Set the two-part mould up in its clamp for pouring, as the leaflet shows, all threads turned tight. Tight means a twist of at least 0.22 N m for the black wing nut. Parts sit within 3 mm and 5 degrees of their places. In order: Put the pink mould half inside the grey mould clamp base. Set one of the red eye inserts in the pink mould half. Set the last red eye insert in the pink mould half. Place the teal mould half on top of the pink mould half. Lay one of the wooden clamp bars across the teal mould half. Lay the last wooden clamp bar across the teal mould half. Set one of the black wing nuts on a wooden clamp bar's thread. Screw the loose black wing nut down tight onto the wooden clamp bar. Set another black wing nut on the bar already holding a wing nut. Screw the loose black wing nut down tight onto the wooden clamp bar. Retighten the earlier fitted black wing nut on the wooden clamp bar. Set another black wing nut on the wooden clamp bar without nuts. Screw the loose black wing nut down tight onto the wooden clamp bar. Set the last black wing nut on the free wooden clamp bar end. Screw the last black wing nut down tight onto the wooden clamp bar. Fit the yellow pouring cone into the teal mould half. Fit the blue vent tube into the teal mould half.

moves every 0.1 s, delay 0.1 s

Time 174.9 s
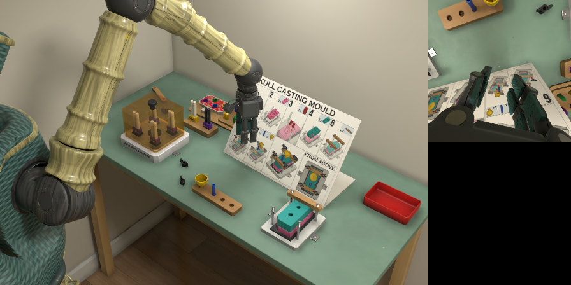C537 R525774621500600499470501595042e450637570

R465495547500479500500
R465496547501478500500
R466496546501478501500
R467497546500478501500
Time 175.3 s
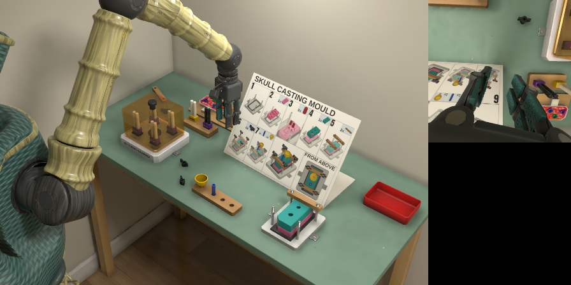C537 R510772642501600499441501581042e445638575

R466498548500478500500
R465500547501478500500
R465501546501478501500
R466501546501479501500
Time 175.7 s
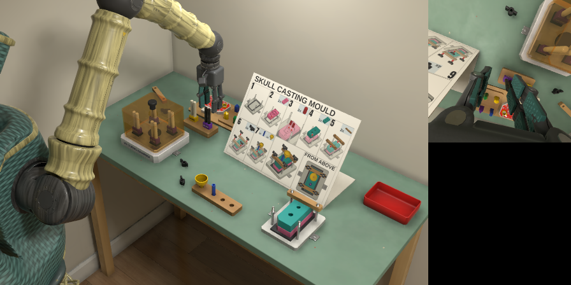C537 R496771662500600499418501557042e443641582

R466503547500479500500
R466503548500478500500
R466503547501478500500
R467504546501478500500
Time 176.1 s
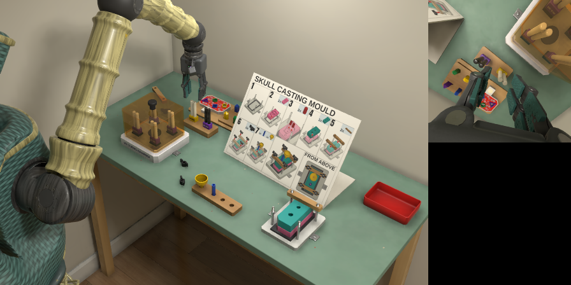C537 R481772682500600499404501528042e441648591

R466507546501478500500
R466511546501479500500
R467514545501479501500
R468517544500479501500
